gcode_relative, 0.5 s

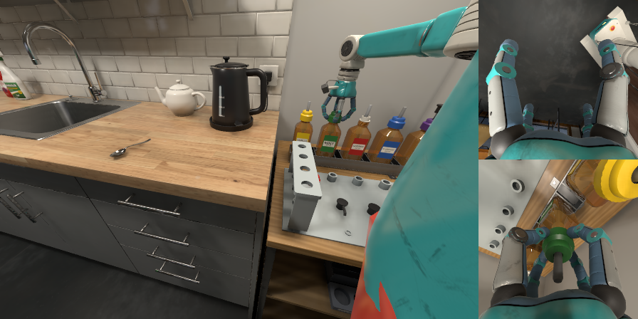R 298 -761 201, 0 0 -100, 36 -93 0, 38, tips 0 -25 123, 25 0 123, 0 26 123, -26 0 123. L 507 315 291, 0 0 -100, 0 -100 0, 126, tips 0 73 123, 73 0 123, 0 -73 123, -73 0 123. Base. Head -47 33. Camera 137 -65 415, 57 -61 -54, -73 -68 0

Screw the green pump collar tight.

T1 G91 G1 X0.5 Y0.1 Z-0.4 A-0.1 B-0.3 C-57.7 S23.1
